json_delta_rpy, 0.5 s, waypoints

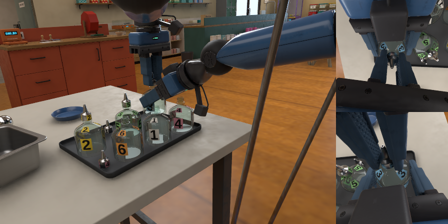R 540 87 82, 71 47 -52, 56 -83 0, 64. L 542 89 132, 0 0 -100, -36 93 0, 21. Base. Camera -109 255 282, 90 -28 -34, -32 -95 -5

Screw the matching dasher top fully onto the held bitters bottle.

{"right": {"position": {"x": -0.4, "y": -0.2, "z": 0.0}, "rotation": {"roll": 0.1, "pitch": 0.1, "yaw": -0.1}, "grip": 0.58}, "left": {"position": {"x": -0.4, "y": -0.1, "z": -1.0}, "rotation": {"roll": 0.0, "pitch": -0.1, "yaw": -62.0}, "grip": 0.00}, "base": {"forward": 0.1, "left": 0.0, "turn_left": 0.0}}
